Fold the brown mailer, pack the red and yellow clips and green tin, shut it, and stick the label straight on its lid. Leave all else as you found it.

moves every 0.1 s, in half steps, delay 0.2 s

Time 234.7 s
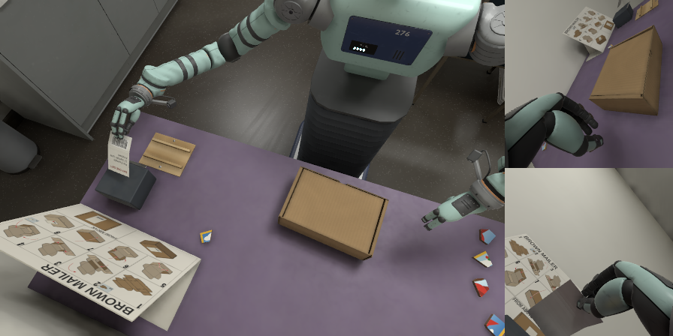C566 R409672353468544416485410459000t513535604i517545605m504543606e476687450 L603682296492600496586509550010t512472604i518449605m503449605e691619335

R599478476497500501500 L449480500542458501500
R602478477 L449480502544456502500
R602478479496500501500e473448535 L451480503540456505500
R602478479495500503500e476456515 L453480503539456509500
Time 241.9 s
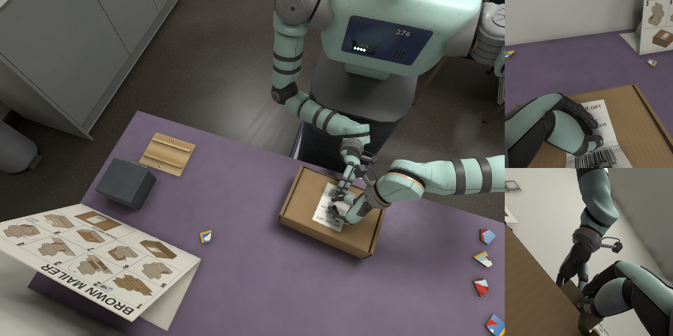C566 R555690318457531415493405469000t513534604i517545605m504544606e522709415 L549692308453574548524458588008t512472604i518449605m504453604e646628312

R502496507t500498500i500503500m500503500 Lm498487505
R503498509t500498500i500504500m500504500 Lm498486505
R504498512t500495499i500506500m500508499 Lm498485506
R506496515t499495498i500504500m500506499 Lm498484506
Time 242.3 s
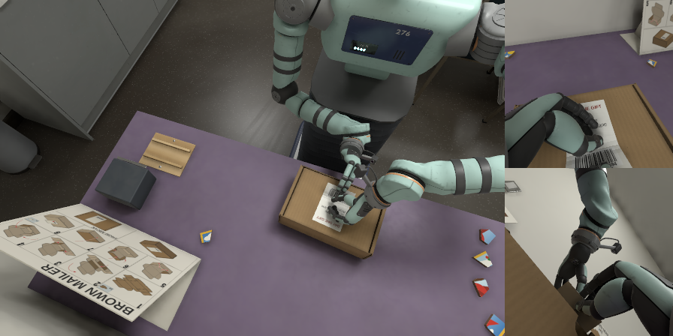C566 R555690319457530415493405469004t513530605i517547605m504546606e523709415 L549692308453574548524458588008t512472604i518449605m504454603e646628312

R506496515t499497498
R508496515 Lm498482506
R507494517t499503499i501501500 Lm498481506
R507494517e501502504 Lm498480506
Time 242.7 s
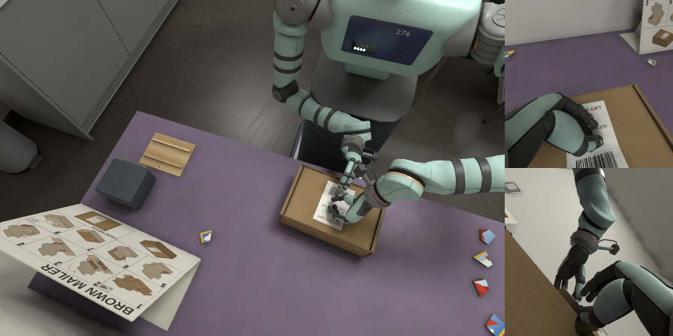C566 R557690321457530415493405469018t513521604i517551605m504552605e523710418 L549692309454574548524458588008t512472604i518449605m504454604e646628312

R508496515t499506499 Lm498479506
R508496515 Lm498478506
R506496515t500507498 Lm498477506
R504496512t500507498 Lm498476506
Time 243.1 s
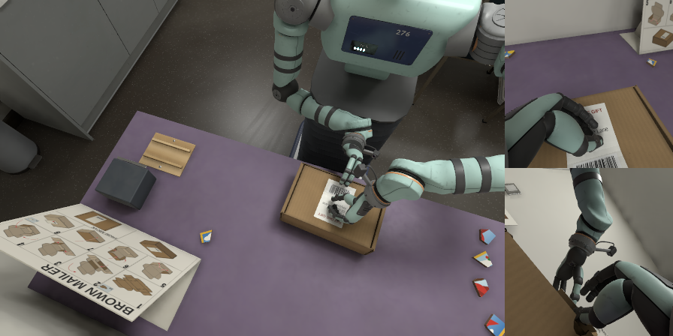C566 R558690324457530415493405470017t512522605i518552605m504552605e523710419 L549692309454574548524458588008t512472604i518449605m503454604e646628312

Rt500508498 Lm498475506
R501496504t500503500 Lm498474506
Rt500499501
Lm498475505
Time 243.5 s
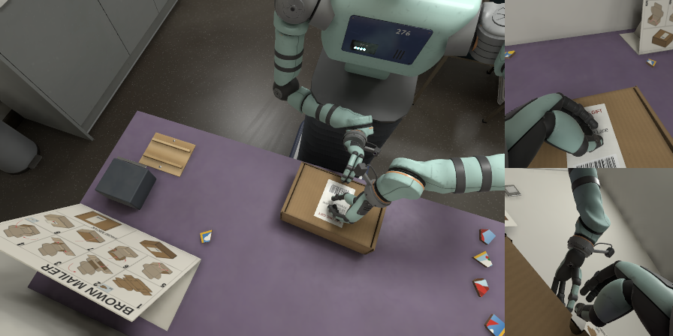C566 R558689325457530415493405470011t513529603i518552605m504552605e524710420 L549692309454574548524458588009t512472604i518449605m503452604e646628312

Rt500498501 Lm498474506
R497498497 L498512499m498473506
hold
R499500497 Lm498472506
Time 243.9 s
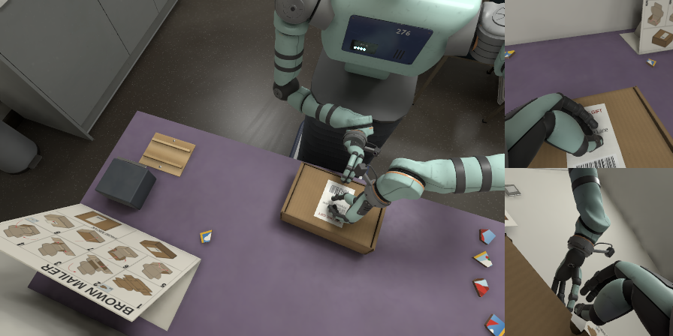C566 R558689325457530415493405470013t512527604i518552605m504552605e524710420 L549692309454574548524458588009t512472604i518449605m504452604e646628312

Lm498471506
hold
Lm498470506
R501494511 Lm498470506
R506490527 Lm498469506
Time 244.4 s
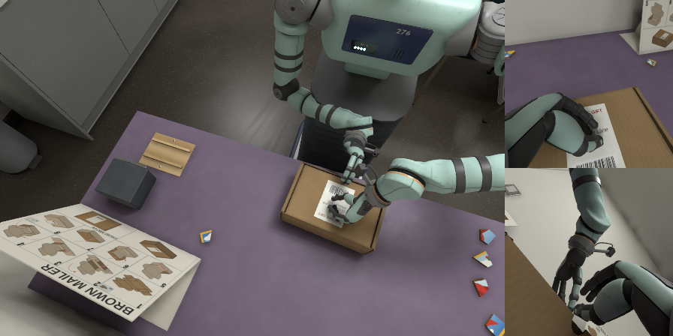C566 R558690325457530415493405470013t512526604i518552605m504552605e524710419 L549692309453574548524458588009t512472604i518449605m504452604e646628312

R491488535506486496500 L498500499
R462486532513468492500 L498482499m498468506
R442484527518458489500e361472519 L504478514
R437482525518454489500e341448508 L513486536m498482501
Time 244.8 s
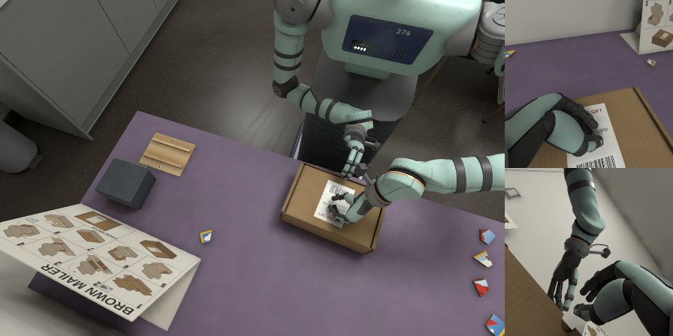C566 R557688330465534413494406465013t512526605i518552605m504552605e515710425 L549690309454574548524458587013t512472604i518449605m503444607e646627312

R437478525518454491500e334422504 L521490551500498500500m499491500
R439476524519454494500 L525494557m499501500
R437474519522456499500 L519502544m499505501
R432474515525458506500e382364530 L511512525m501519498
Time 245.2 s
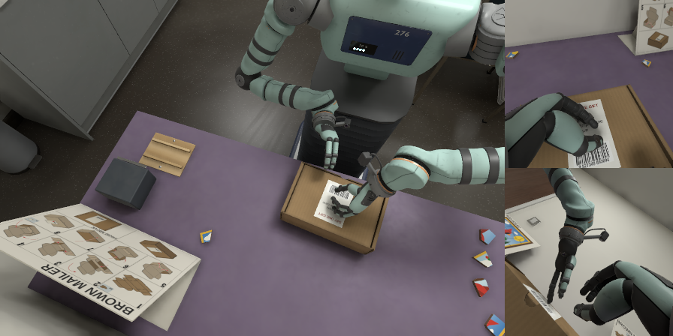C566 R546685335495547412500412453013t512526605i518552605m504552605e487699427 L551687315453574548523458588023t512472604i518449605m503423610e649624313

R430472513527458509500e426388564 L506520513m501521496
R432468513525456508500e433360549 L505524510m501520495
R434466514525456508500e440326522 L504516508m501514495
R433470511527458509500e466338514 Lm500508497
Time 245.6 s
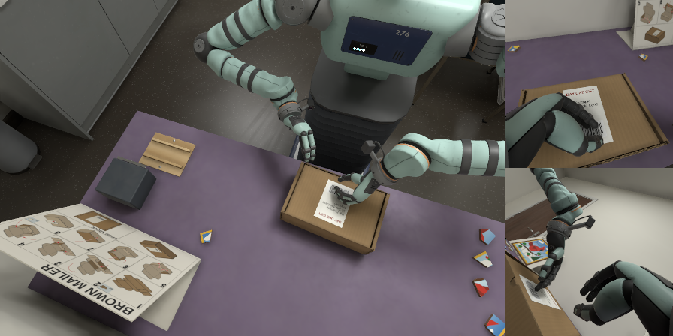C566 R532680339522563425521422440013t512526605i518552605m504552605e461671434 L554690321453574548523458588015t512472604i518449605m503440608e651626313

R449478506519470506500 L506480500
R478490503509486503500 L512444496m500501500
L530432485m500497501
L556442472m500496502
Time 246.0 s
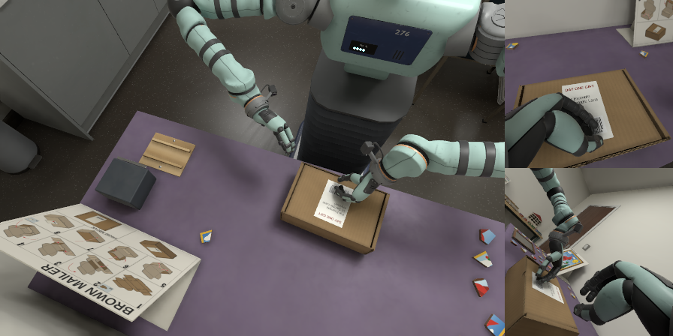C566 R518674342537576447544435438013t512526605i518552605m504552605e452638438 L555689322453574548523458588008t512472604i518449605m503454603e653623314

R502498501500502500500 L569452464
R502498501 L571456463m500498501
L570456460
L570456460m500499500
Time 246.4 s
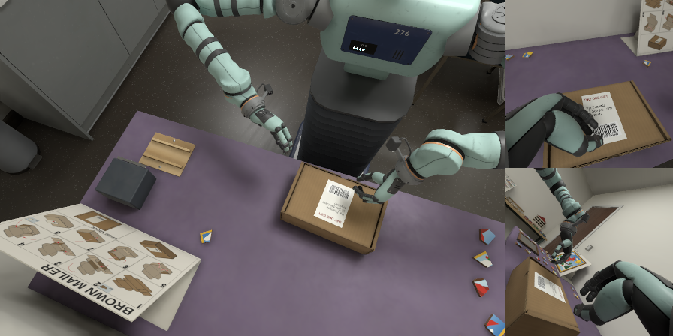C566 R518674342538577448545436438013t512526605i518552605m504552605e452638438 L565678316453574548523458588010t512472604i518449605m503451605e664617318

L570454462
L569456464
L551468473
L523484489
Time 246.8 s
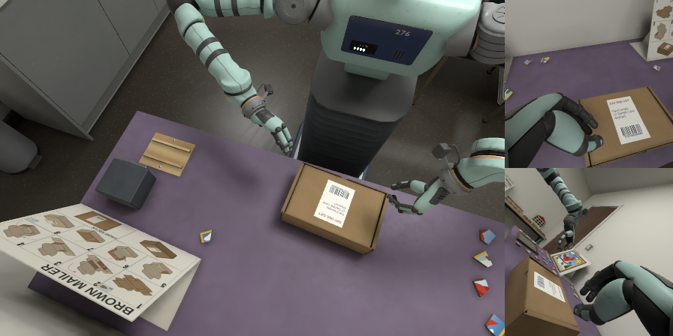C566 R518674342537577448544436438013t512526605i518552605m504552605e452638438 L583667306453574548523458588010t512472604i518449605m504450605e681612328

hold
hold
hold
hold
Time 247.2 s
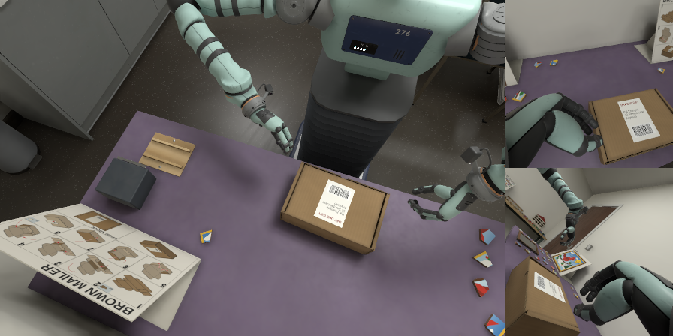C566 R518674342537577448544436438013t512526605i518552605m504552605e452638438 L588664303453574548523458588010t512472604i518449605m503449605e683612330

hold
R503496505
R504496508 L501498503
hold
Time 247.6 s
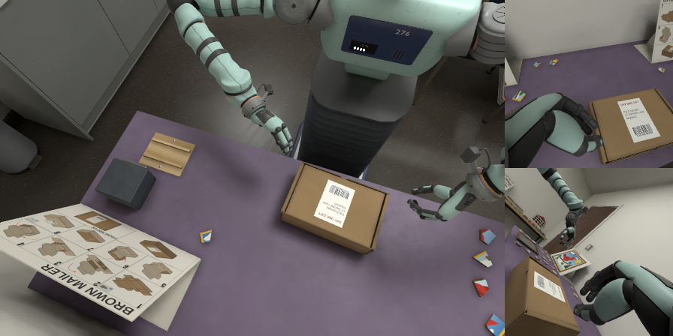C566 R518674342537577448544436438013t512526605i518552605m504552605e452638438 L587664303453574548523458588010t512472604i518449605m503449605e683612330

hold
L502498501
hold
R494494504t500495500i500505500m500505500 L509494499t500505500i500495500m500495500
R479486508t500490500i500510500m500510500 L523488493t500511500i500489500m500489500
R465480511t500485500i500515500m500515500 L536482487t501516500i500485500m500485500
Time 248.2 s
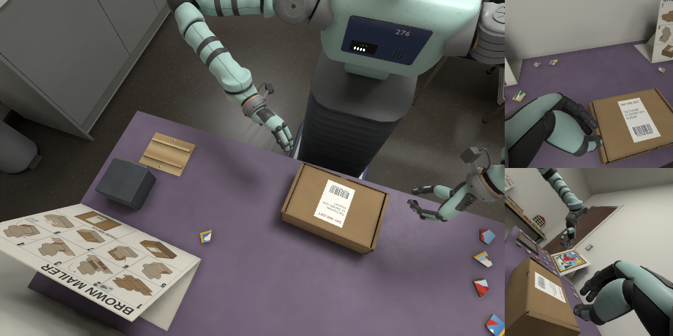C566 R518674343537577448544436438013t512526605i518552605m504552605e452637439 L588664303453574548523458588010t512472604i518449605m503449605e683612330

R462480513e505502535 L543478485t501514500i500487500m500487500
R462480513e508510534 L543478485e518492521
R461480510 L542478482t500504500m500496500
R465482510 L534480486
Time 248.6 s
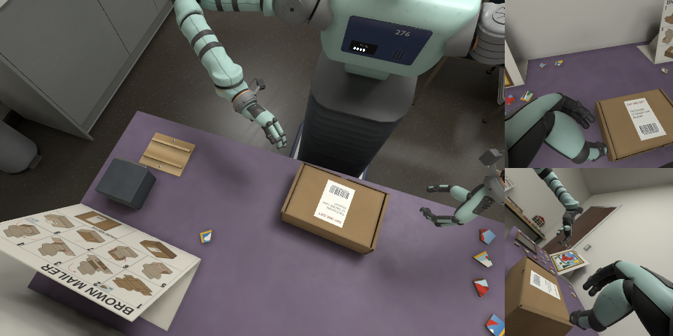C566 R511671345537577448545436438041t512513605i518567605m503567605e454637447 L596661300453574548523458588040t513487604i518434605m503434605e688611335

R483490507
R497496503 L504496499
hold
hold
